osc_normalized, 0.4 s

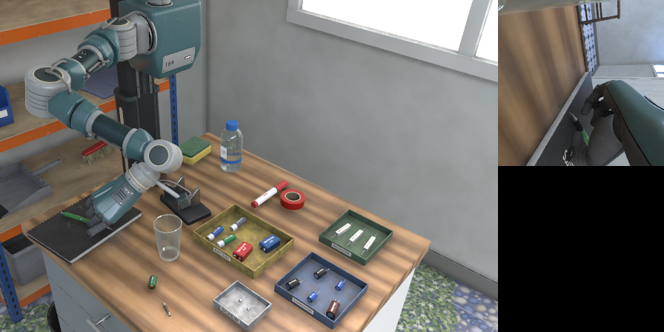R 427 -526 20, -62 -16 -77, 26 -97 0, 15, tips 17 25 107, 18 67 108, 6 44 70, -10 41 61, -21 39 55. Camera 1217 -978 753, -53 65 -55, 76 65 5

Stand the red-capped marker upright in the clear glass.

[0.092, 0.207, 0.394, 0.012, -0.008, 0.237, 0.69, 0.000, 0.000, 0.000, -0.006, 0.000, 0.000, 0.000, -0.003, 0.021, 0.001, 0.003, 0.018, -0.003, 0.010, 0.020]
